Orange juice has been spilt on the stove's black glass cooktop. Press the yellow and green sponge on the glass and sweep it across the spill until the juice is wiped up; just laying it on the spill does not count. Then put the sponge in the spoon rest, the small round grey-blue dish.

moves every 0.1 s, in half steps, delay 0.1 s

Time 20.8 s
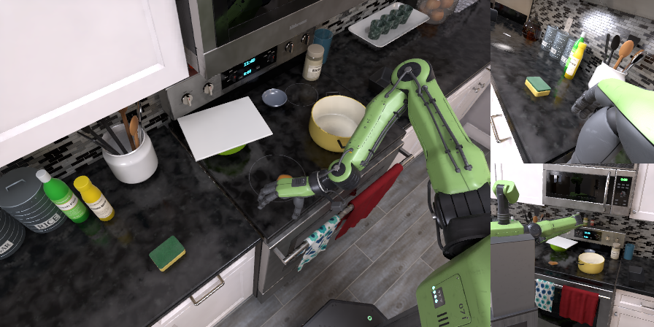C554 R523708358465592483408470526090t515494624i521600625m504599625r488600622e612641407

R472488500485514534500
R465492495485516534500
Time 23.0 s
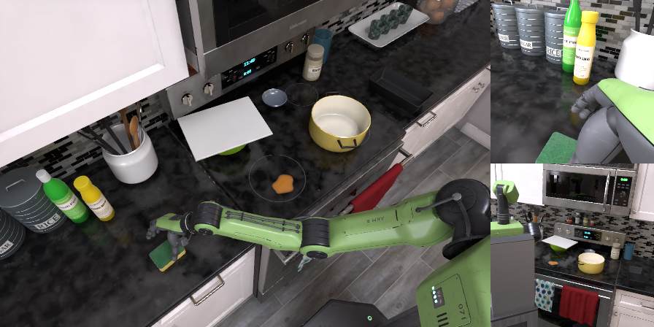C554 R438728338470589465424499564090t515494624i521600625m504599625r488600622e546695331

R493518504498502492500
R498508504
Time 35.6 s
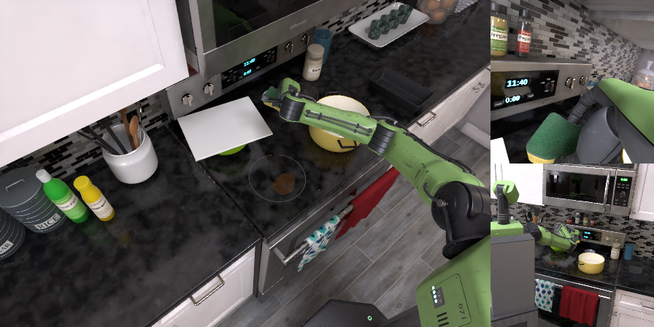C554 R531698472474584547541465585046t516514625i521575626m504575626r487570622e601676398

R506474607499500510500
R508470606500496512500
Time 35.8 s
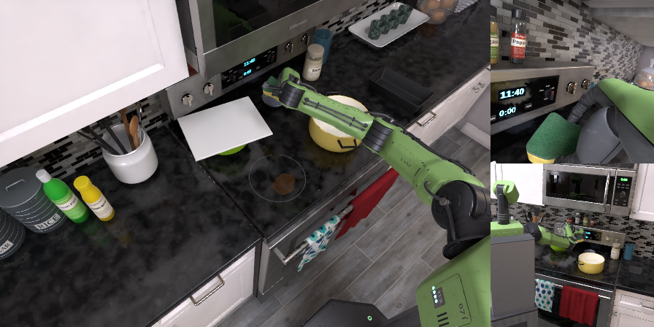C554 R531695483471584546542468585046t516514625i521575626m504575626r487570622e596674399

R510470602502494515500
R516468592503494517500
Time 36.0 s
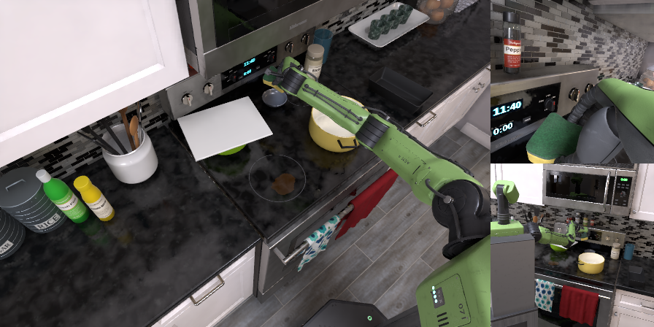C554 R532692494466583545542470586046t516514625i521575626m504575626r487570622e591670399

R517470578503494517500
R518472559502494515500
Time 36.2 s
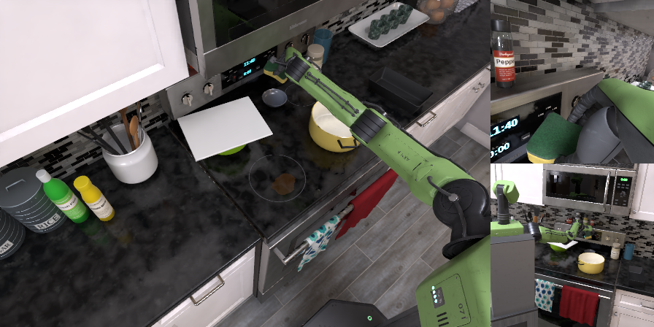C554 R534689503460580544542473587046t516514625i521575626m504575626r487570622e587665400

R516478544503494514500
R512482530504496511500
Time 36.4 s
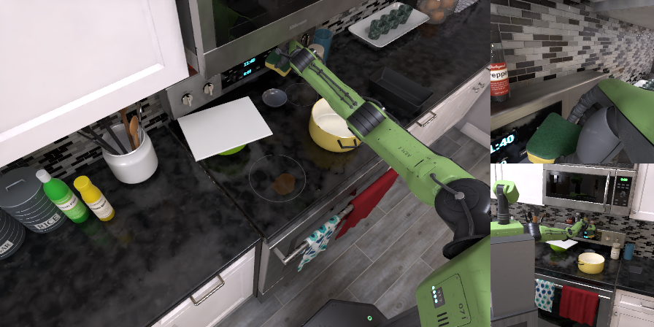C554 R535687507456578544541474588046t516514625i521575626m504575626r487570622e584660400

R509488520504496507500
R506492510502498503500
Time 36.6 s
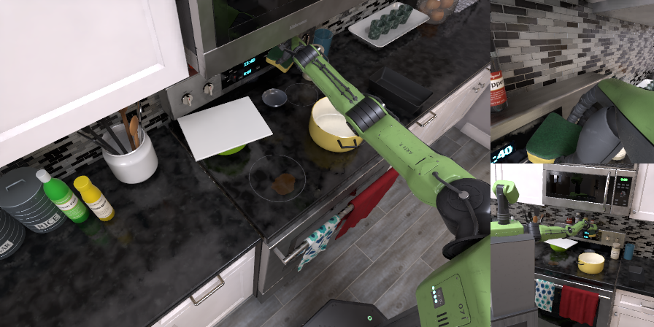C554 R536685510453576544540475588046t516514625i521575626m504575626r487570622e583657400

hold
hold
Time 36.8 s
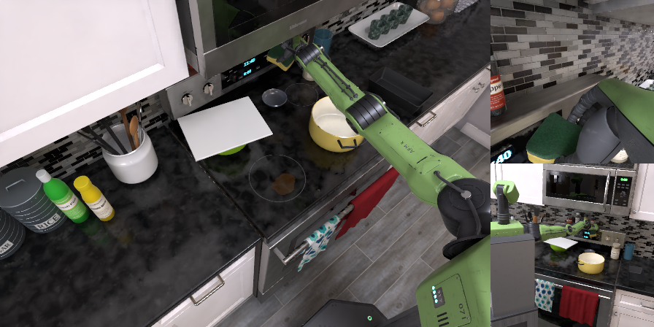C554 R536685510452576544540475588046t516514625i521575626m504575626r487570622e582656401

hold
hold
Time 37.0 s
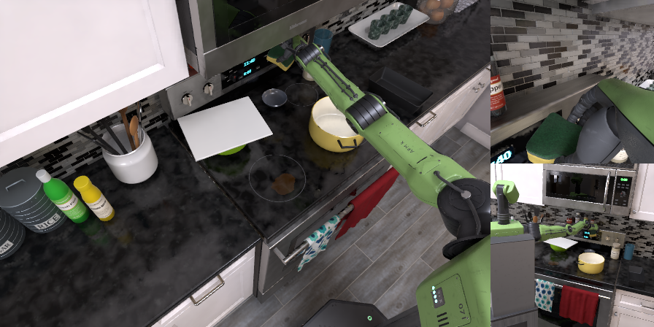C554 R536685510452576544540475588046t516514625i521575626m504575626r487570622e582656401

hold
R500506500e502510499
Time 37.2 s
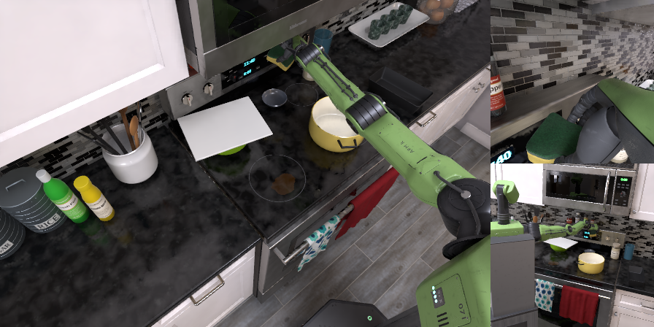C554 R536685510452576544540475588046t516514625i521575626m504575626r487570622e582656401

R500518500e502522499
R499532498e500534500
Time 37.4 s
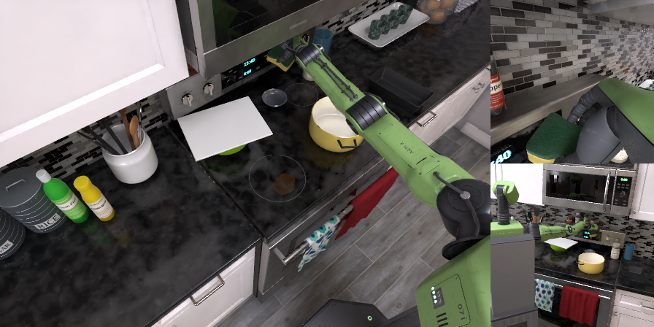C554 R536687510452576544540474588046t516514625i521575626m504575626r487570622e582658401

R500542500e502542499
R500556500e500550500
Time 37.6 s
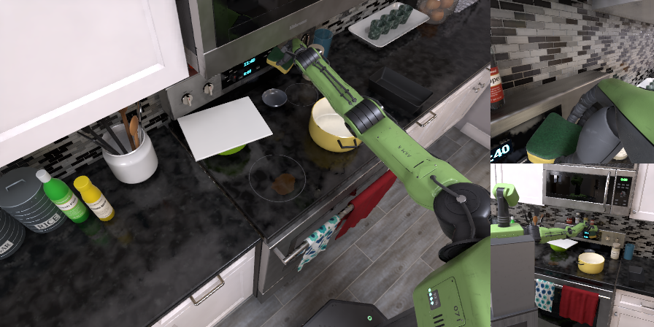C554 R536691510452576544541474588046t516514625i521575626m504575626r487570622e583662401

R500562500e499552498
R497552499e500550500
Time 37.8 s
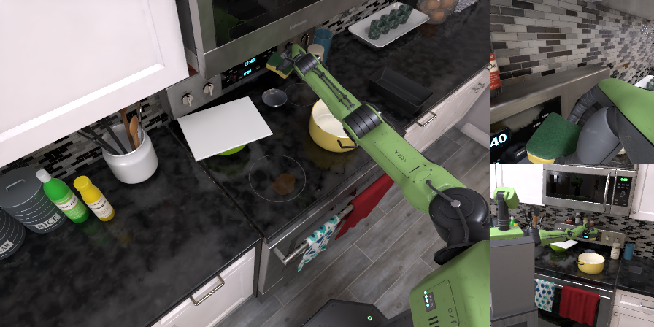C554 R537697510452576544540474588046t516514625i521575626m504575626r487570622e582668400

R497548499e500550500
R500546500e502548499
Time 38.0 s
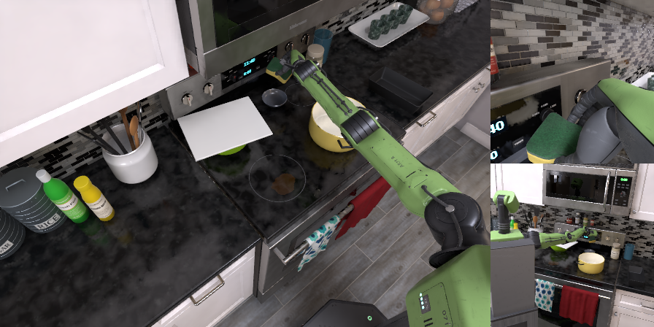C554 R536702510452576544540474588046t516514625i521575626m504575626r487570622e582673400

R500546500e500548500
R500546500e500548500
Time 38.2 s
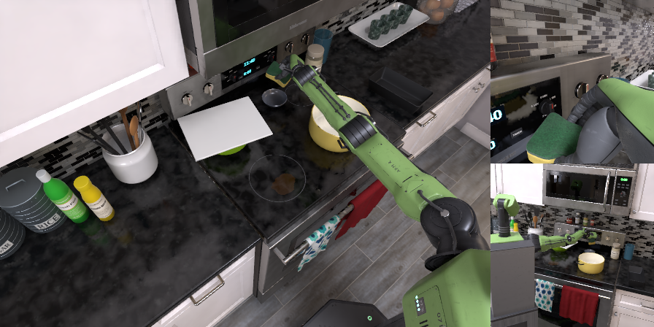C554 R536708510452576544540474588046t516514625i521575626m504575626r487570622e582678400

R500548500e500548500
R500548500e500550500
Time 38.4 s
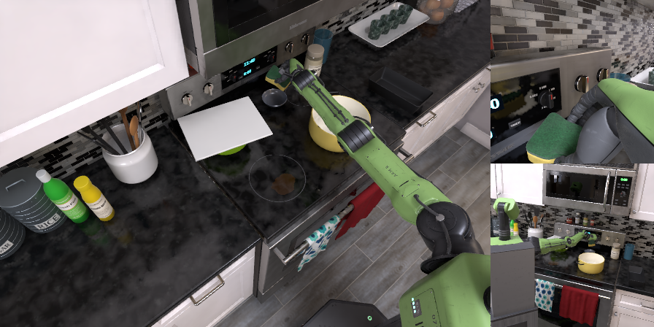C554 R536713510452576544540475588046t516514625i521575626m504575626r487570622e582683400

R500546500e500548500
R500542500e500548500
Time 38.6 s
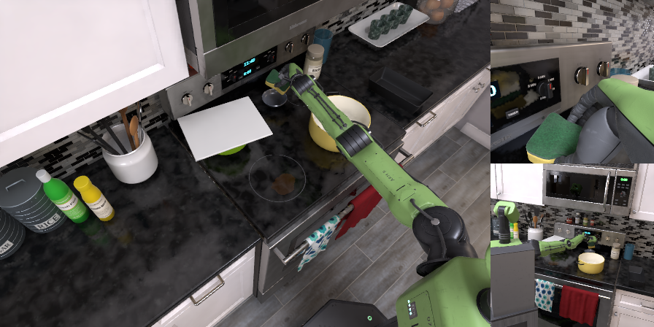C554 R536717510452576544540474588046t516514625i521575626m504575626r487570622e582688400

R500534500e501544502
R500520500e501528502
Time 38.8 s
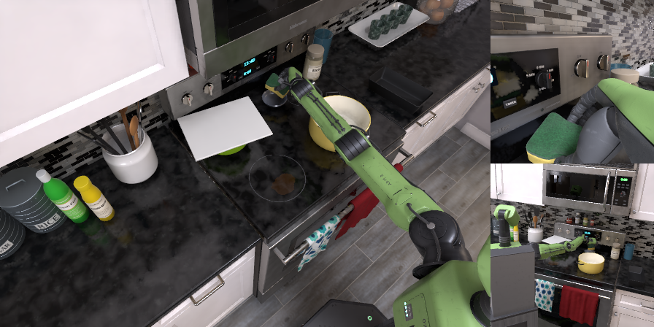C554 R536721510452576544541475588046t516514625i521575626m504575626r487570622e583692400

hold
hold
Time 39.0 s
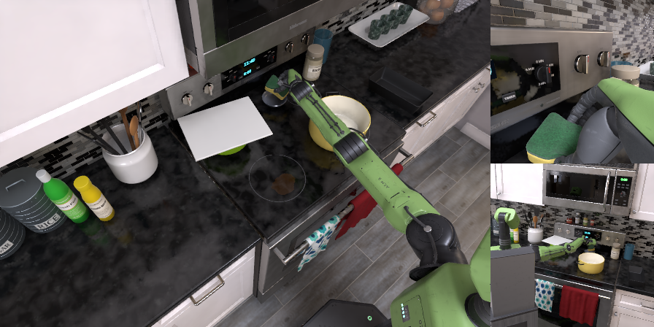C554 R536722510452576544541474588046t516514625i521575626m504575626r487570622e583694401

hold
R499502498
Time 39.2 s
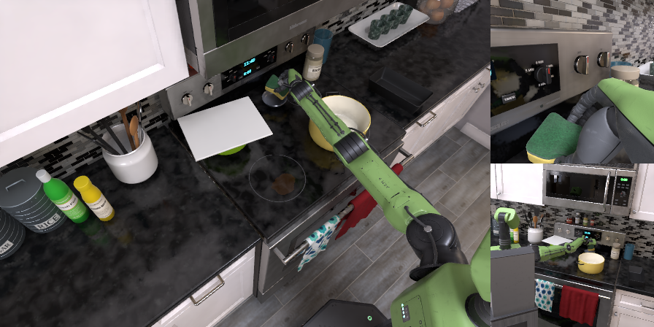C554 R537722510452576544541474588046t516514625i521575626m504575626r487570622e583694401

hold
R499504498
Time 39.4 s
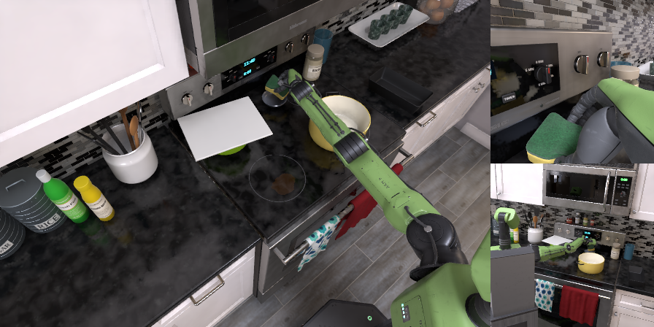C554 R536722510452576544541475588046t516514625i521575626m504575626r487570622e583694401

R497512495497500499500
R495522491
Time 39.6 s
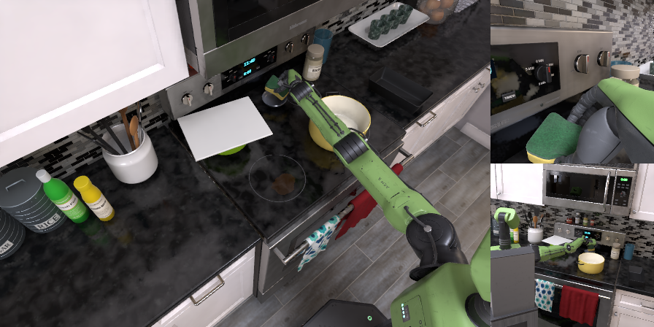C554 R536723510452576544541475588046t516514625i521575626m504575626r487570622e582694400

R495526491496500498500
R499524494
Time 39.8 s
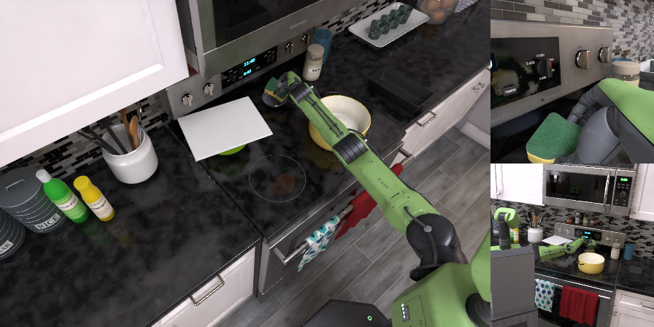C554 R536726509453577543540476588046t516514625i521575626m504575626r487570622e582695400

R500520496
R498516497
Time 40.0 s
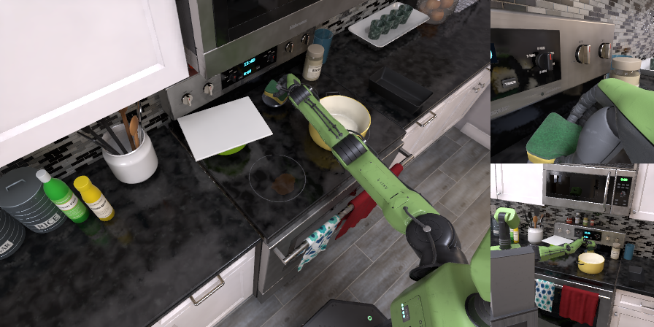C554 R536728509453578542540476588046t516514625i521575626m504575626r487570622e582696400

hold
hold
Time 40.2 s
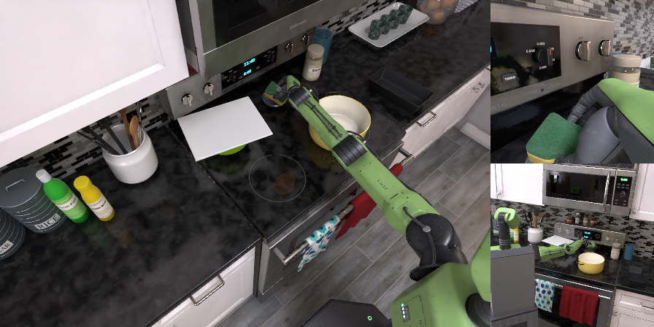C554 R536729508453577542540476588046t516514625i521575626m504575626r487570622e582696400

hold
Rt499505500i500499500m500499500r500499500
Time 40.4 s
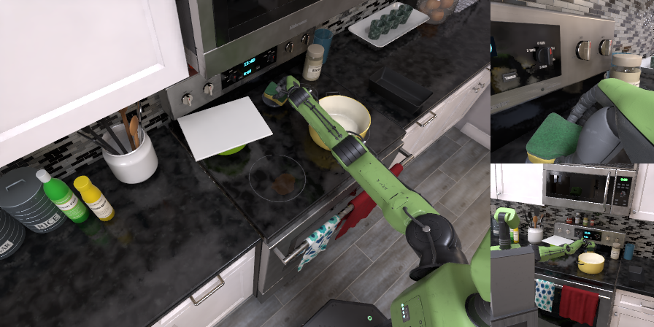C554 R535729508453577542540476588046t516514625i521575626m504575626r487570622e582696400

Rt499500500i500504500m500505500r500506501
Rt499492500i500512500m500513500r500514501
